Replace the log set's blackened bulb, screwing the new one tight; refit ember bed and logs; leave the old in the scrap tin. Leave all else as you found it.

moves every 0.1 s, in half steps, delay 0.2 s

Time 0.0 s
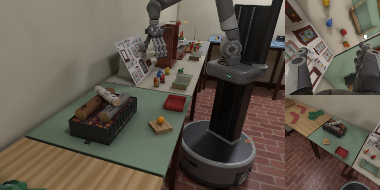C524 R519579591500600500559500419152t500408676i530590678m500590678r470590678e611476591

hold
B499500503
B498500510
B497500519
B495500529
R501500498 B492500538
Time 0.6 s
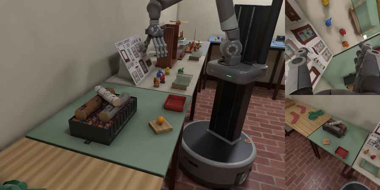C524 R519579589500600500560500420152t500408676i530590678m500590678r470590678e612476591

B491500547
B490499554
R499500497 B488499561
R501500498 B487499566
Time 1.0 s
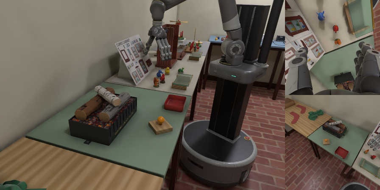C524 R524579574500600500570500428152t500408676i530590678m500590678r470590678e615476588

B486499571
B486499574
B485499577
B485499578
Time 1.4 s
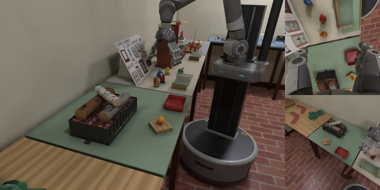C524 R536579550500600500583500445152t500408676i530590678m500590678r470590678e621476583

B484499579
B485499578
B485499576
B486499572
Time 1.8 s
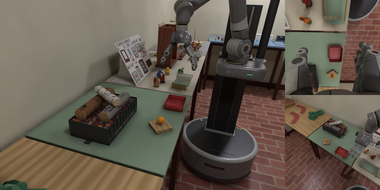C524 R555579528500600500594500466152t500408676i530590678m500590678r470590678e630476580

B487499567
B488499562
B489499555
B491499547
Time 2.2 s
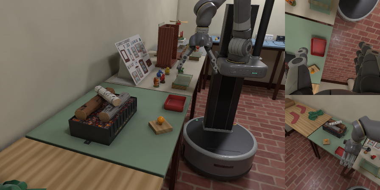C524 R577579512500600500599500488152t500408676i530590678m500590678r470590678e639476580

B493499540
B494499531
R499500502 B496500522
B498500512
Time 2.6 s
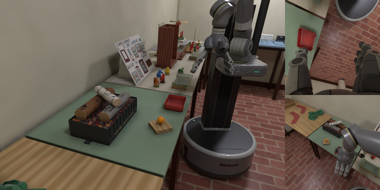C524 R592579504500600500600500502152t500408676i530590678m500590678r470590678e644476580

R497500501 B500500504
R498500499 B506500500
B515500500
B524500501
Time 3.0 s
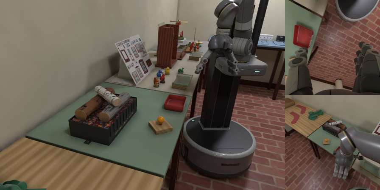C524 R595579503500600500600500505152t500408676i530590678m500590678r470590678e646475580

B532500502
B540500502
B546500501
B552500501
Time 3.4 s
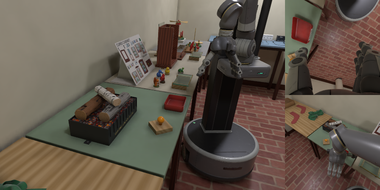C524 R596579491500600500600500505152t500408676i530590678m500590678r470590678e647475571

B558500501
B562500501
B565500501
B567500501
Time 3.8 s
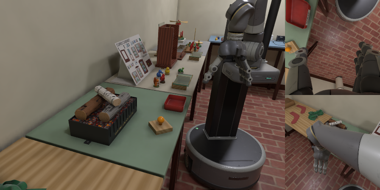C524 R597579467500600500600500505152t500408676i530590678m500590678r470590678e648475548

B569500500
B569500500
B567500501
B564500501
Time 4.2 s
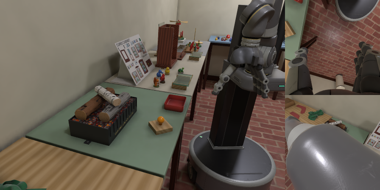C524 R599579436500600500600500505152t500408676i530590678m500590678r470590678e650476518

B561500500
B556500500
B551500500
B544500500
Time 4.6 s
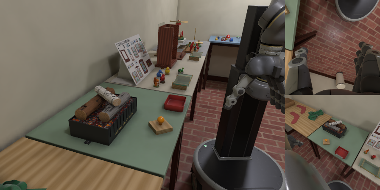C524 R601579408500600500600500505152t500408676i530590678m500590678r470590678e651476489

B538500500
B530500501
B521500501
B513500500
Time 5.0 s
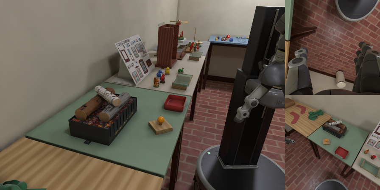C524 R602579389500600500600500505152t500408676i530590678m500590678r470590678e652476469

hold
B502500495
B504500488
B508500480
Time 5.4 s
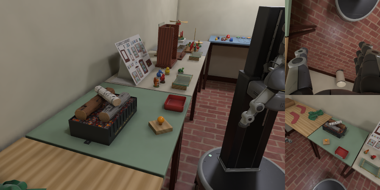C524 R603579384500600500600500506152t500408676i530590678m500590678r470590678e653476462

R498502499 B511500473
B514499467
B517499461
B520499455
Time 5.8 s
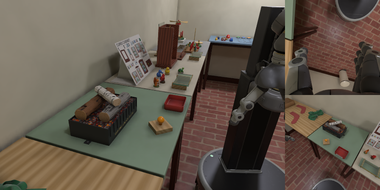C524 R595579386500600500600500499152t500408676i530590678m500590678r470590678e651476460

B523499450
B525499444
R498500499 B527498438
B529498433
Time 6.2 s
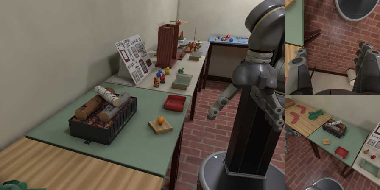C524 R579579389500600500599500484152t500408676i530590678m500590678r470590678e645476455

B531498431
R500500500 B532498428
B533497424
B535497421
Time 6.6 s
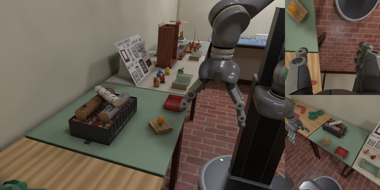C524 R556579398500600500593500464152t500408676i530590678m500590678r470590678e636476449

B536497421
R500500500 B535497420
B535497419
B535497420
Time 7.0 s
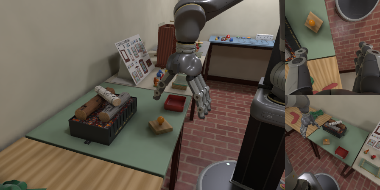C524 R534579414500600500581500442152t500408676i530590678m500590678r470590678e623476444

B535497420
B535497422
B534497425
B532497428
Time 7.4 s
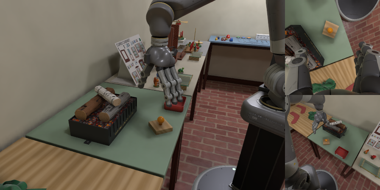C524 R515579437500600500564500423152t500408676i530590678m500590678r470590678e610476442

B530497431
B528497436
B526498441
R501500498 B524498447
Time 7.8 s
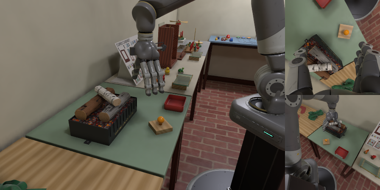C524 R504579460500600500545500411152t500408676i530590678m500590678r470590678e597476444

B522498451
B519498457
B516498464
B513499470
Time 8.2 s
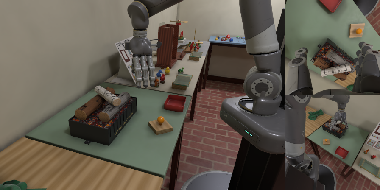C524 R499579478500600500530500404152t500408676i530590678m500590678r470590678e588476447

B510499477
R499500497 B508499483
B505499489
hold
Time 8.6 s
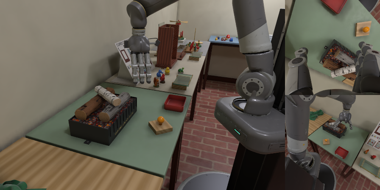C524 R498579487500600500521500402152t500408676i530590678m500590678r470590678e583476449

hold
hold
hold
hold
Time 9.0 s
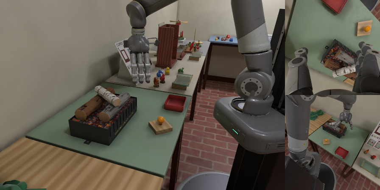C524 R497579488500600500521500402152t500408676i530590678m500590678r470590678e581476450

hold
hold
hold
R500490500t500505500i500494500m500494500r500494500 B500500500
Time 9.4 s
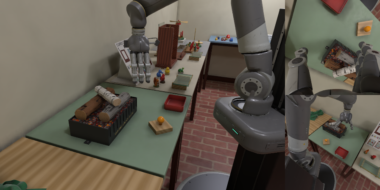C524 R497579488500600500520500402152t500408676i530590678m500590678r470590678e582476450

R497478497500504500500t500512500i500488500m500488500r500488500
R486468486500514500500i500489500m500489500r500489500
R473464475500524500500t500510499i500490499m500490499r500490499
R460476464500534500500t500508499i500490499m500490499r500490499
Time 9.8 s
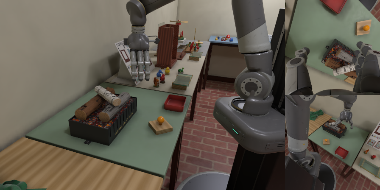C524 R497576488500600500517500402142t500416677i530581679m500581679r470581679e582475449

R453490459500544500500t500507500i500489500m500489500r500489500
R450498456500546500500t500506500i500488500m500488500r500488500
R451500454500546500500t500507500i500488500m500488500r500488500
R451500454500546500500t500508500i500488500m500488500r500488500
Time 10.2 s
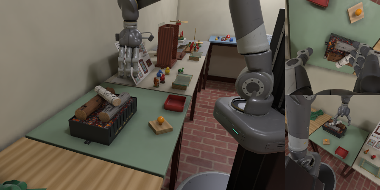C524 R488571480500600500489500401120t500425676i530568678m500568678r470568678e579476448

R450500456499546502500t500508499i500488500m500488500r500488500
R450500456499546502500t500509499i500488500m500488500r500488500
R453500455500544500500t500510500i500488500m500488500r500488500
R453508455500544500500t500510500i500488500m500488500r500488500
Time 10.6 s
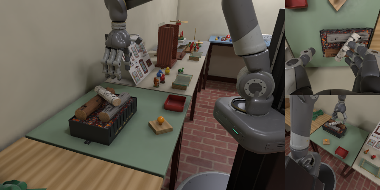C524 R477571470500600500454500411097t500433676i530554678m500554678r470554678e571479447

R454518458499544502500t500511500i500495500m500495500r500495500
R464534465499536502500t500511500i500495500m500495500r500495500
R475546476499524502500t500511500i500496500m500496500r500496500
R485542488499512502500t500512500
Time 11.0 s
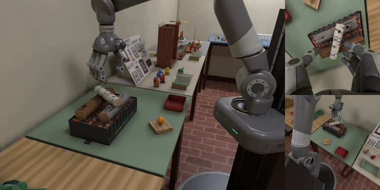C524 R466574460500600500427500431075t500444676i530543678m500543678r470543678e562483445

R495526496t500502500i500498500m500498500r500498500
R500512500500500500500t500511498i500493499m500493499r500493499
R502504501t500505500i500499500m500499500r500499500
Rt500510498i500496499m500496499r500496499
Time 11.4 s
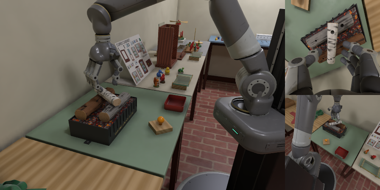C524 R464582458500600499422500438062t500454676i530539678m500539678r470539678e558485445

Rt500501500i500502500m500502500r500502500
hold
Rt500498501
hold
hold
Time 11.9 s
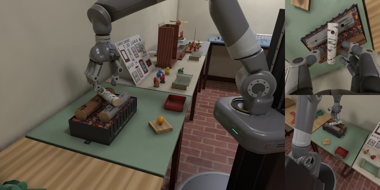C524 R464582458500600500422500438055t500459675i530538678m500538678r470538678e558485445

R500506500
R500514500
R503528499
R503536499
R501538498
R500534500
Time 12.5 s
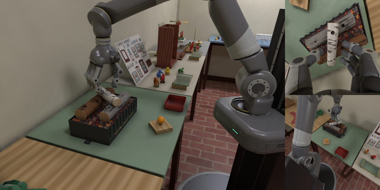C524 R464585458500600500422500438055t500459676i530538678m500538678r470538678e557486445

R500526500
R502518501
hold
hold
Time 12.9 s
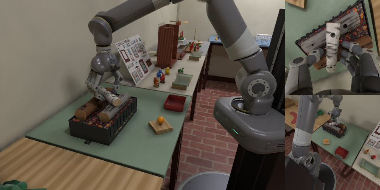C524 R464593457500600500422500438055t500459676i530538678m500538678r470538678e555487445

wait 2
Rt500504500i500497500m500497500r500497500
Rt500505500i500496500m500496500r500496500
hold
Rt500505500i500496500m500496500r500496500
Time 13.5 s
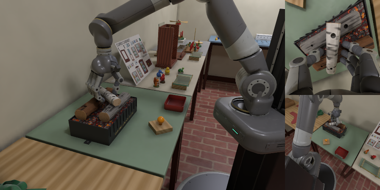C524 R464594457500600500422500438054t500460676i530537678m500537678r470537678e555487446

Rt500505500i500496500m500496500r500496500
Rt500505500i500496500m500496500r500496500
Rt500505500i500496500m500496500r500496500
Rt500505500i500496500m500496500r500496500
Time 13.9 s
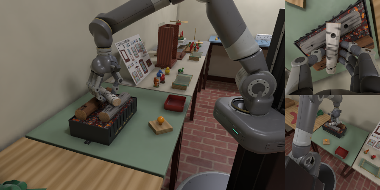C524 R464594457500600500422500438044t500465676i530533678m500533678r470533678e555487446

Rt500505500i500496500m500496500r500496500
Rt500499500i500496500m500496500r500496500
Rt500503499i500499500m500499500r500499500
Rt500509497i500497499m500497499r500498499
Rt500516495i500495498m500495498r500495498
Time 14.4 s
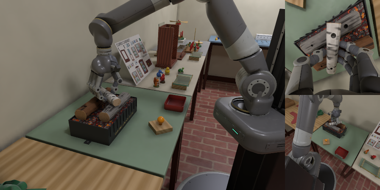C524 R464594457500600500422500438035t500469676i530528678m500528678r470528678e555487446

Rt500516495i500494498m500494498r500494498
Ri500493498m500493498r500493498
R500492500
R500484500
R500472500
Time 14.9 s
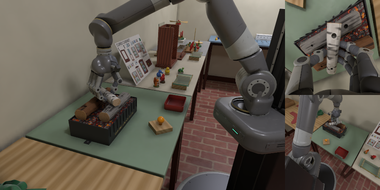C524 R464594458500600500422500438033t500472675i530528678m500528678r470528677e555487446

R500468500
R500472500
R500480500
R500488500
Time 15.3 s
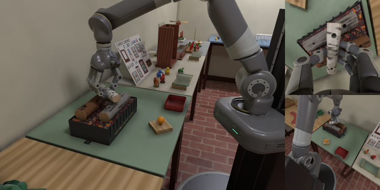C524 R464589457500600500422500438033t500472675i530528678m500528678r470528677e556486445

hold
hold
hold
hold
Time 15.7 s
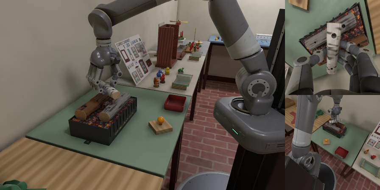C524 R464586458500600500422500438033t500472675i530528678m500528678r470528677e557486445

R504500508
R510500521
R522498540
R531498556
R540500570
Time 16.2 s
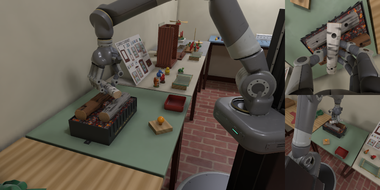C524 R466586461500600500422500438033t500472675i530528678m500528678r470528677e558486445

R546500583
R549500588
R548500590
R549504588
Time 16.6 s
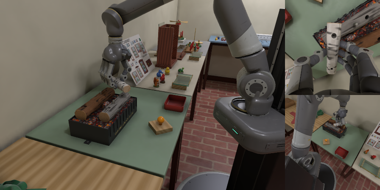C524 R475586477500600500422500438033t500472675i530528678m500528678r470528677e563483449

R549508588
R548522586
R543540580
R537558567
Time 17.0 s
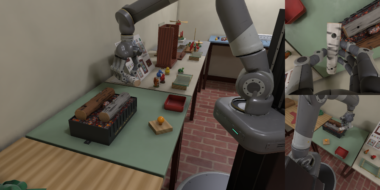C524 R486587497500600499422499438033t500472675i530528678m500528678r470528677e567482455

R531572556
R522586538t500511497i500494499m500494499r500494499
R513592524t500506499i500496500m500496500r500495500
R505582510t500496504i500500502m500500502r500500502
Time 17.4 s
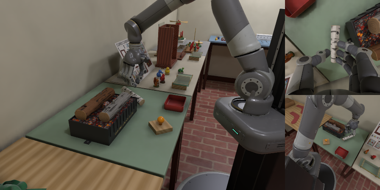C524 R493602511500600499422500438015t500483672i530522676m500522676r470522676e566485462

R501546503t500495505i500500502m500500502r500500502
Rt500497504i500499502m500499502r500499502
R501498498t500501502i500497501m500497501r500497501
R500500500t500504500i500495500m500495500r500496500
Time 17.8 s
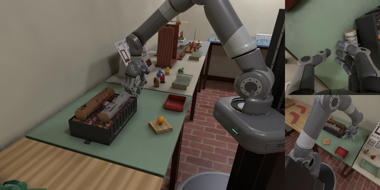C524 R494616513500600499422500438016t500482675i530521678m500521678r470521678e561490467

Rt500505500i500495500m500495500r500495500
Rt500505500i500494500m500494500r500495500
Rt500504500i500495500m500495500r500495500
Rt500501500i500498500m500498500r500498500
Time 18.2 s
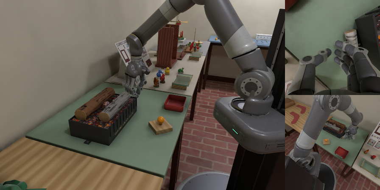C524 R494616513500600500422500438007t500485676i530516678m500516678r470516678e561490467

R498498499498504499500t500488500i500509500m500509500r500509500
R496496501495512496500t500479500i500519500m500519500r500518500
R489492500490524492500t500479500i500519500m500519500r500519500
R483488500484538490500
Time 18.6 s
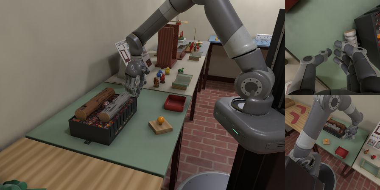C524 R494615513500600499420500440011t500483676i530517678m500517678r470517678e561490467

R479486499480546491500r500506500
R481488499477548492500
R480492501477548494500
R480494501476548496500
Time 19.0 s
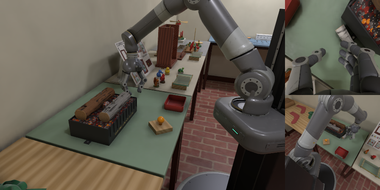C524 R491613513505599485406500466044t500466676i530533678m500533678r470533678e556495470

R483494500477546498500
R485496499477546500500
R485498499478546503500
R485498501477544504500
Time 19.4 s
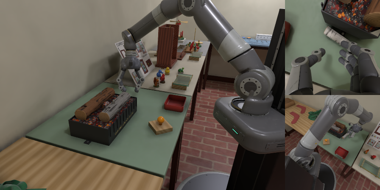C524 R486611512499594467400500502045t500465676i530533678m500533678r470533678e553501476

R485498499478542507500
R486500497480542508500
R488502498485536507500
R492500499489524507500
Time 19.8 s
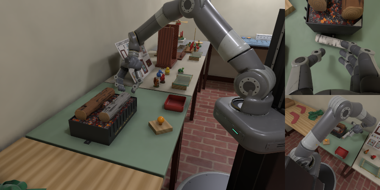C524 R482611512483587454406500535045t500465676i530533678m500533678r470533678e554503481

R496500499494512504500
R500500500497506501500
hold
hold
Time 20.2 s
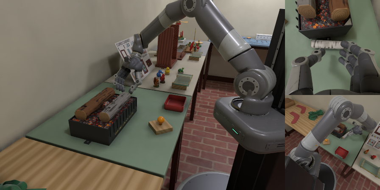C524 R481611512472583452413500550045t500465676i530533678m500533678r470533678e557502483

hold
Rt500499500i500501500m500501500r500501500
Rt500485503i500515502m500515502r500515502
Rt500456501i500545500m500545500r500541501
Rt500430489i500560494m500560494r500560494
Rt500431479i500558486m500558486r500559486
